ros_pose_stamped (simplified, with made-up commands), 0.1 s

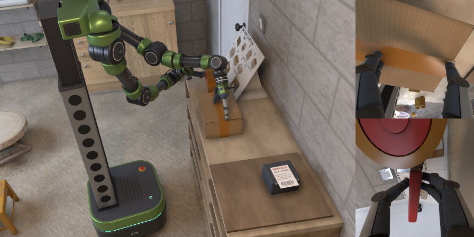R 636 75 138, 97 -24 -5, -2 14 -99, 16, tips 0 -17 145, 12 19 146, -12 15 146. L 573 -297 118, -4 1 -100, -4 -100 0, 126, tips 0 75 146, 12 -74 146, -12 -74 146. Base. Camera 37 -1640 1193, 18 77 -61, 96 -28 -8
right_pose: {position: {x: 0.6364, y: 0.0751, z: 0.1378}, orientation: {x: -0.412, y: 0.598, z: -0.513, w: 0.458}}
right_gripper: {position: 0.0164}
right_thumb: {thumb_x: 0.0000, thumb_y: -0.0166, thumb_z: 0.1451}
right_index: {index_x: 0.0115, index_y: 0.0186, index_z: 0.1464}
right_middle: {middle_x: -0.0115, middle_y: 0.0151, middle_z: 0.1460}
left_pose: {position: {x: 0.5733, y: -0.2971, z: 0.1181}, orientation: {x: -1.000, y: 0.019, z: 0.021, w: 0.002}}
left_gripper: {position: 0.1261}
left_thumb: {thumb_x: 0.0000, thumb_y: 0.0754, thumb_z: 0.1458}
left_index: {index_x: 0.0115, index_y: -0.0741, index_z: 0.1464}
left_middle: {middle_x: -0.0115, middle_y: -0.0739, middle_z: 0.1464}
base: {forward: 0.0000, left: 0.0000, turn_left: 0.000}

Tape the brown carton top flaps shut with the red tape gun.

right_pose: {position: {x: 0.6368, y: 0.0746, z: 0.1379}, orientation: {x: -0.414, y: 0.596, z: -0.515, w: 0.456}}
right_gripper: {position: 0.0014}
right_thumb: {thumb_x: 0.0000, thumb_y: 0.0020, thumb_z: 0.1375}
right_index: {index_x: 0.0115, index_y: -0.0033, index_z: 0.1366}
right_middle: {middle_x: -0.0115, middle_y: -0.0008, middle_z: 0.1398}
left_pose: {position: {x: 0.5726, y: -0.2962, z: 0.1123}, orientation: {x: -1.000, y: 0.019, z: 0.024, w: 0.007}}
left_gripper: {position: 0.1173}
left_thumb: {thumb_x: 0.0000, thumb_y: 0.0717, thumb_z: 0.1466}
left_index: {index_x: 0.0115, index_y: -0.0688, index_z: 0.1485}
left_middle: {middle_x: -0.0115, middle_y: -0.0732, middle_z: 0.1473}
base: {forward: 0.0000, left: -0.0001, turn_left: 0.000}
